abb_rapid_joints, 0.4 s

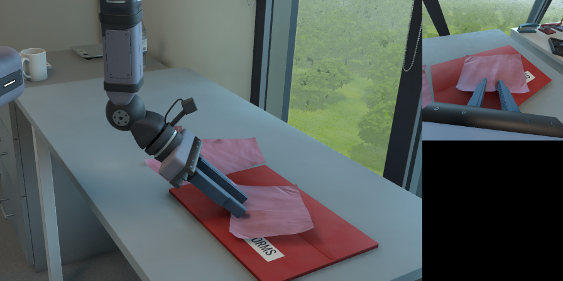R joints -34 65 115 -155 50 0, 535 211 26, 77 12 -63, 15 -99 -1, 34. Torso joints 840. Camera 699 -669 556, -22 88 -41, 97 26 3
MoveAbsJ [-33.8,64.6,115.0,-155.0,50.4,0.3], vmax, fine, tool0;
g_MoveTo 34.2;
Set_torso [839.8];

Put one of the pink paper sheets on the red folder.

MoveAbsJ [-34.0,57.9,119.2,-153.8,47.8,-1.2], vmax, fine, tool0;
g_MoveTo 34.3;
